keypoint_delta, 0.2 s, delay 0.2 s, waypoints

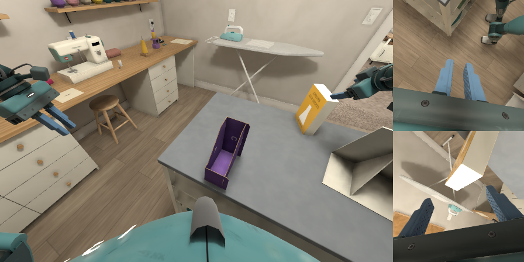R 559 278 506, 13 64 76, -80 51 -30, 85. L -372 294 310, 37 93 -1, -7 2 -100, 18. Base. Head 3 45. Camera 540, 0 70 71, 100 0 0

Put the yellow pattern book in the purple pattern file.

R501518512518559446478465530 L500500499 B500500500 E495496
